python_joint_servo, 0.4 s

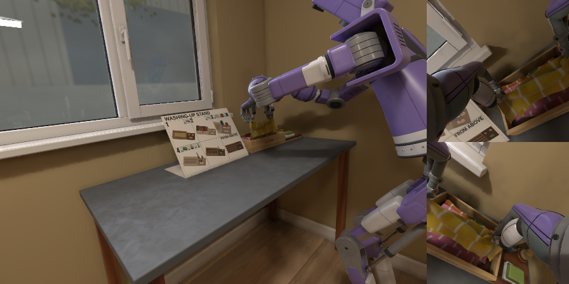R joints 81 25 -44 90 27 -85 40, 643 -126 181, 5 -1 -100, 100 -3 5, 0, tips 16 35 124, 21 46 124, 5 46 124, -13 47 121. L joints 98 23 -70 83 38 -76 55, 650 49 181, 5 0 -100, -100 3 -5, 0, tips 16 -35 123, 22 -48 125, 4 -43 123, -13 -47 121. Torso joints 419. Base. Camera -163 968 329, 77 -60 -21, -63 -77 -8
right.servo_j([1.418, 0.429, -0.765, 1.563, 0.463, -1.479, 0.704])
right.gripper.move(0.000)
right.move_thumb(0.016, 0.035, 0.124)
right.move_index(0.021, 0.046, 0.124)
right.move_middle(0.005, 0.046, 0.124)
right.move_ring(-0.013, 0.047, 0.121)
left.servo_j([1.703, 0.397, -1.219, 1.455, 0.664, -1.325, 0.962])
left.gripper.move(0.000)
left.move_thumb(0.016, -0.035, 0.123)
left.move_index(0.022, -0.048, 0.125)
left.move_middle(0.004, -0.043, 0.123)
left.move_ring(-0.013, -0.047, 0.121)
torso.move(0.419)
base.move(0.000, 0.000, 0.000)

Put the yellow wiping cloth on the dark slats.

right.servo_j([1.384, 0.449, -0.763, 1.581, 0.456, -1.457, 0.708])
right.move_thumb(0.019, 0.063, 0.112)
right.move_index(0.019, 0.031, 0.117)
right.move_middle(0.005, 0.040, 0.120)
right.move_ring(-0.013, 0.046, 0.121)
left.servo_j([1.693, 0.394, -1.250, 1.465, 0.648, -1.310, 0.998])
left.move_thumb(0.018, -0.060, 0.113)
left.move_index(0.019, -0.031, 0.117)
left.move_middle(0.005, -0.039, 0.121)
